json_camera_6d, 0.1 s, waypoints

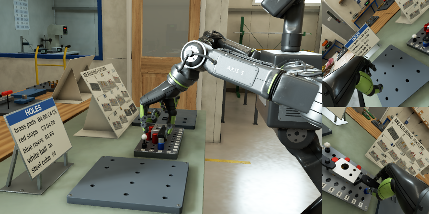R 30 4 1309, -2 97 23, -99 -5 14, 10, tips 15 28 124, 15 62 125, 6 45 63, -10 43 56, -22 42 51. L -10 59 830, -2 97 22, 95 9 -31, 28, tips 15 -17 124, 15 -77 125, 6 -43 75, -10 -40 66, -22 -39 60. Base. Camera 399, 2 -97 -22
{"right": {"position": [0.030, 0.004, 1.309], "rotation": [-0.147, 0.222, -0.964, -0.989, -0.051, 0.139], "gripper": 0.010, "thumb": [0.015, 0.028, 0.124], "index": [0.015, 0.062, 0.125], "middle": [0.006, 0.045, 0.063], "ring": [-0.010, 0.043, 0.056], "little": [-0.022, 0.042, 0.051]}, "left": {"position": [-0.010, 0.059, 0.830], "rotation": [0.319, -0.204, 0.925, 0.948, 0.088, -0.307], "gripper": 0.028, "thumb": [0.015, -0.017, 0.124], "index": [0.015, -0.077, 0.125], "middle": [0.006, -0.043, 0.075], "ring": [-0.010, -0.040, 0.066], "little": [-0.022, -0.039, 0.060]}, "base": [0.000, 0.000, 0.000]}

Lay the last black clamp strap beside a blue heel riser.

{"right": {"position": [0.030, 0.015, 1.296], "rotation": [-0.141, 0.223, -0.965, -0.990, -0.057, 0.131], "gripper": 0.000, "thumb": [0.017, 0.048, 0.118], "index": [0.018, 0.043, 0.118], "middle": [0.006, 0.045, 0.063], "ring": [-0.010, 0.043, 0.056], "little": [-0.021, 0.041, 0.052]}, "left": {"position": [-0.010, 0.059, 0.830], "rotation": [0.326, -0.197, 0.925, 0.945, 0.090, -0.314], "gripper": 0.028, "thumb": [0.015, -0.017, 0.124], "index": [0.016, -0.078, 0.125], "middle": [0.006, -0.043, 0.075], "ring": [-0.010, -0.041, 0.065], "little": [-0.021, -0.039, 0.060]}, "base": [0.000, 0.000, 0.000]}
